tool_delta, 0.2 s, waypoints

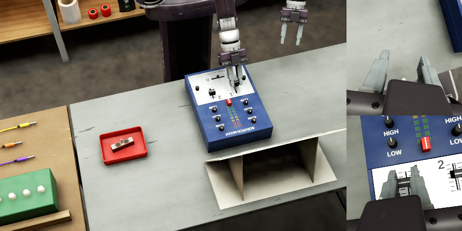R 176 1369 1128, 15 81 -57, -97 0 -24, 21. L 391 1332 1295, -10 82 -56, -98 0 18, 47. Base. Camera 1492, -3 81 58, 100 4 0

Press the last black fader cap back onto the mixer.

R498500502500500500479 B500500500
